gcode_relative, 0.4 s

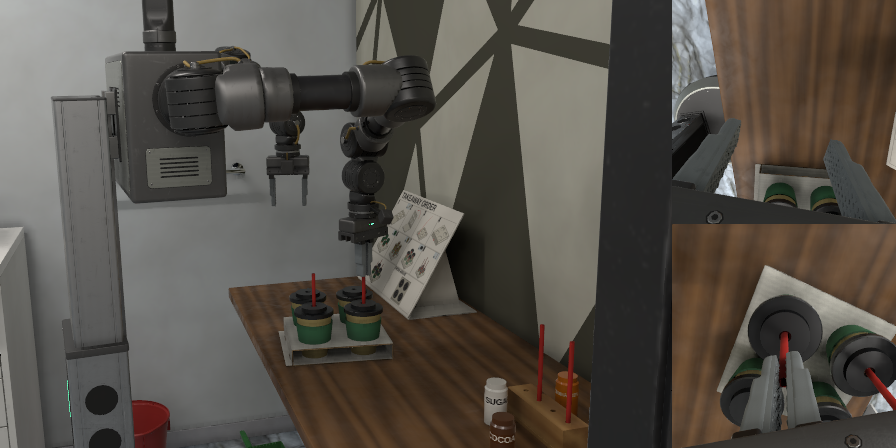R 452 -80 190, 0 0 -100, -91 -41 0, 6. L 415 330 284, 0 0 -100, 93 -36 0, 70. Base. Camera -184 -1546 614, 36 91 -20, 93 -37 -1

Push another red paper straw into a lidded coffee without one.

T1 G91 G1 X0.5 Y-0.5 Z-10.3 A0.0 B0.0 C0.0 S0.3
